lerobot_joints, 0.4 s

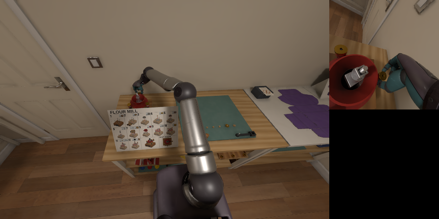R joints -5 65 36 43 -8 48 -43, 722 304 159, 0 -1 -100, 49 87 0, 15, tips 16 25 125, 15 66 126, 7 45 70, -10 42 62, -21 41 56. Torso joints 727. Base. Camera 21 149 759, 65 -5 -76, -8 -100 0
{"j1.pos": -5.4, "j2.pos": 65.3, "j3.pos": 35.5, "j4.pos": 43.1, "j5.pos": -8.3, "j6.pos": 48.2, "j7.pos": -42.9, "grip.pos": 16, "thumb_x.pos": 15.7, "thumb_y.pos": 25.2, "thumb_z.pos": 124.6, "index_x.pos": 15.3, "index_y.pos": 66.4, "index_z.pos": 125.8, "middle_x.pos": 6.7, "middle_y.pos": 44.8, "middle_z.pos": 69.7, "ring_x.pos": -10.0, "ring_y.pos": 42.2, "ring_z.pos": 62.2, "little_x.pos": -21.4, "little_y.pos": 40.7, "little_z.pos": 56.0, "t1.pos": 726.8, "forward.pos": 0.0, "left.pos": 0.0, "turn_left.pos": 0.0}

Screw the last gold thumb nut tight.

{"j1.pos": -5.4, "j2.pos": 65.3, "j3.pos": 35.5, "j4.pos": 43.1, "j5.pos": -8.3, "j6.pos": 48.2, "j7.pos": -42.8, "grip.pos": 12, "thumb_x.pos": -1.0, "thumb_y.pos": 29.0, "thumb_z.pos": 124.5, "index_x.pos": 31.2, "index_y.pos": 62.4, "index_z.pos": 125.8, "middle_x.pos": 6.7, "middle_y.pos": 44.8, "middle_z.pos": 68.8, "ring_x.pos": -10.1, "ring_y.pos": 42.1, "ring_z.pos": 62.0, "little_x.pos": -21.1, "little_y.pos": 40.7, "little_z.pos": 55.9, "t1.pos": 726.8, "forward.pos": 0.0, "left.pos": -0.1, "turn_left.pos": 0.0}
